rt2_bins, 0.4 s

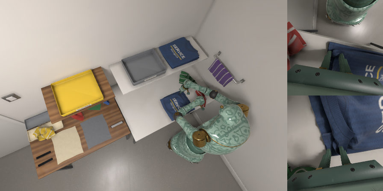R 576 -85 772, 0 1 -100, 5 100 1, 27. L 360 -78 773, 0 -1 -100, 5 100 -1, 25. Base. Camera 224 781 2344, 31 -26 -92, -50 -86 7

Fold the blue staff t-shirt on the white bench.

0 128 108 128 128 128 128 203 127 109 127 128 128 128 212 128 128 128
